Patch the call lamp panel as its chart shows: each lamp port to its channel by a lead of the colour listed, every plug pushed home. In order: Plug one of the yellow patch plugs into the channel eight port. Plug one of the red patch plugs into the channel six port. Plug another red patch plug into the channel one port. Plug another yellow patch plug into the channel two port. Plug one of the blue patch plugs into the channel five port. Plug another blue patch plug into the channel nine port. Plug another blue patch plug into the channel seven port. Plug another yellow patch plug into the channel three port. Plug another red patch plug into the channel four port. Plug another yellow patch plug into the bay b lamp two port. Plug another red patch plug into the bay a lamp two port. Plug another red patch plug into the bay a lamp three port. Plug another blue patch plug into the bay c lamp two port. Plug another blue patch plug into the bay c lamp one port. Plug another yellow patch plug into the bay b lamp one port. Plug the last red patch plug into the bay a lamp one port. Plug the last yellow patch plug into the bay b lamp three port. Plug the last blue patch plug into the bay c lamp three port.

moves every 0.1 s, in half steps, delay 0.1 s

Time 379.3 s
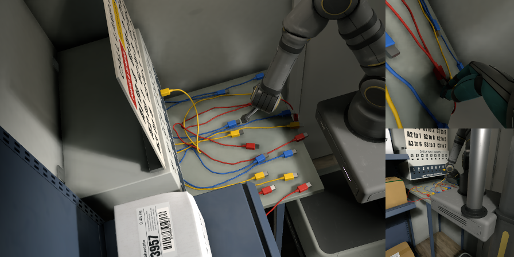C557 R518758429525597506477500597000t512532605i514542605m505536562e551644414

Ri500499500
Rt501508497i501494498m500500499
Rt502512495i502488495m500500497
Rt502516493i503484493
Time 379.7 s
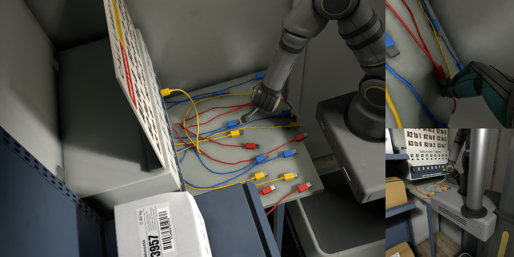C557 R518758429525597506477500597000t512535605i514544606m505536562e551644414

Rm500500497
Rm500500497
hold
Rm500500497
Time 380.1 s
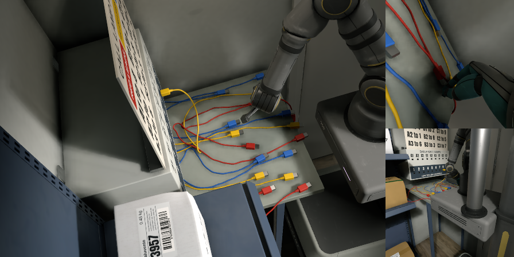C557 R518758429525597506477500597000t510536605i514542605m505536558e551644414

hold
Rm500500497
hold
Rm500500498
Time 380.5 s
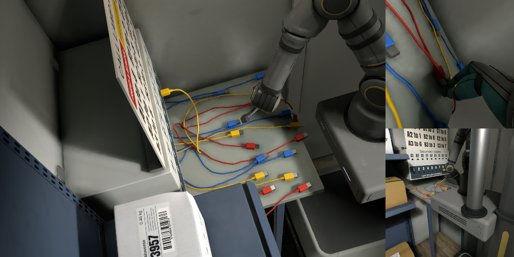C557 R518758429525597506477500597000t510536604i514542605m505536555e551644414

Rm500501498
hold
hold
hold
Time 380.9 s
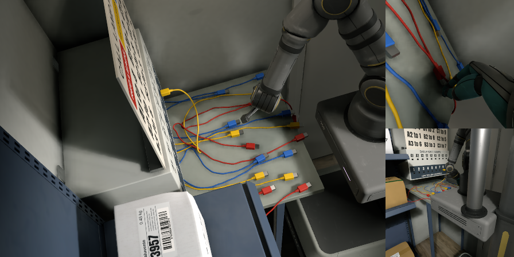C557 R518758429525597506477500597000t510536604i514542605m505537553e551644414

hold
hold
hold
hold
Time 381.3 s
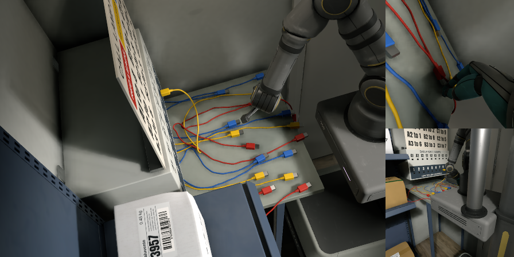C557 R518758429525597506477500597000t510536604i514542605m505537553e551644414

hold
hold
hold
hold
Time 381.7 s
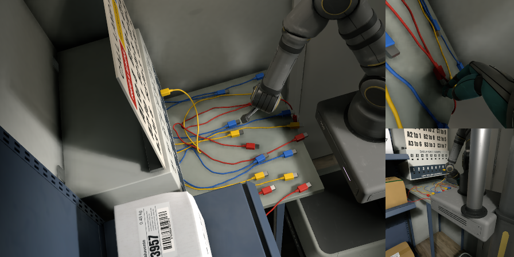C557 R518758429525597506477500597000t510536604i514542605m505537553e551644414

hold
hold
hold
hold
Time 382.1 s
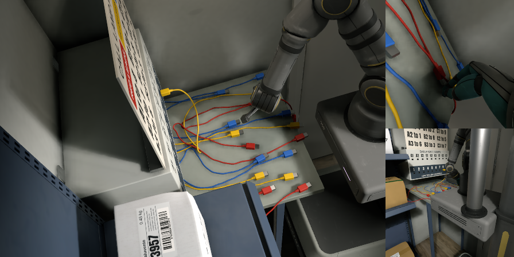C557 R518758429525597506477500597000t510536604i514542605m505537553e551644414

hold
hold
hold
hold
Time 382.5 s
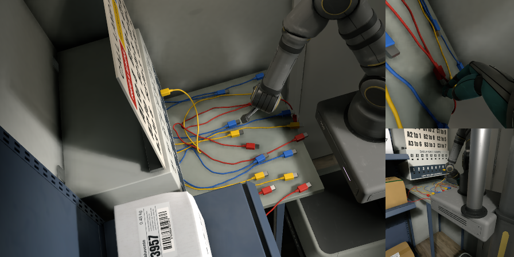C557 R518758429525597506477500597000t510536604i514542605m505537553e551644414

hold
hold
hold
hold
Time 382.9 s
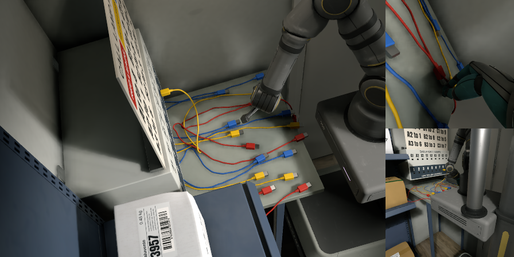C557 R518758429525597506477500597000t510536604i514542605m505537553e551644414

hold
hold
hold
R502498494
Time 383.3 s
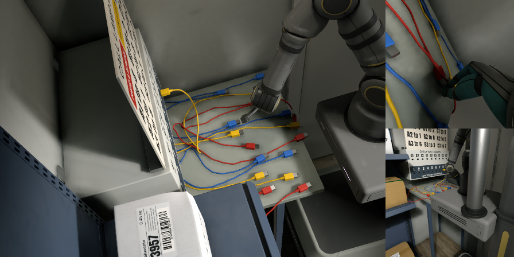C557 R518758429525597506477500597000t510536604i514542605m505537553e551644414

R503496486
R506488474t504511496i502490496m500500502
R510480467t503503499i500497499m500500505
R512468467t502493500i498508500m500499509
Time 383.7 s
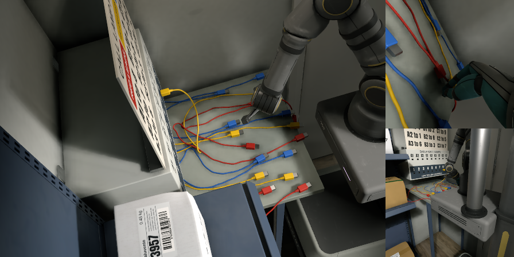C557 R518758427525597506477500597000t510536604i515542605m505537553e552644413

R512458475t502487500i498515501
R510456493t501485500i499516500
R505458510m500500502
R500470524
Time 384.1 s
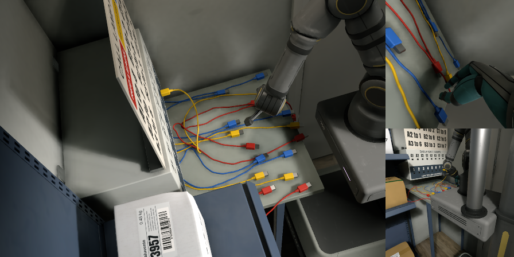C557 R520752423525597506477500597007t513525605i513554606m505536562e557640408

R498482530
R496492526
R497496518
hold
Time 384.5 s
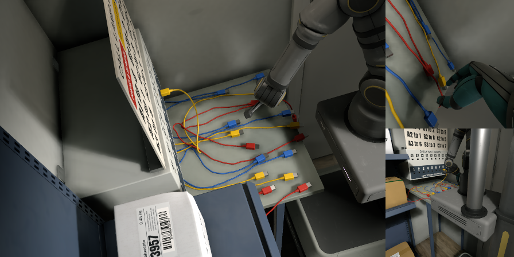C557 R520748427525597506477500597016t512519605i513560605m505536563e560638407

hold
hold
hold
R496506504
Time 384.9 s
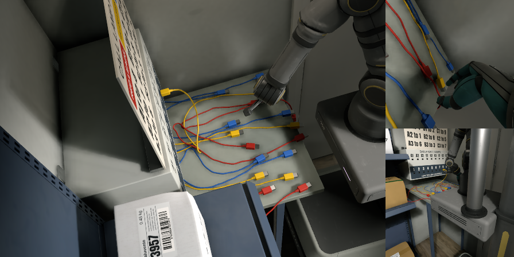C557 R520748428525597506477500597016t512519605i513560605m505536563e561638407

R493512509e485510519
R489524511
R487532511
R491540509
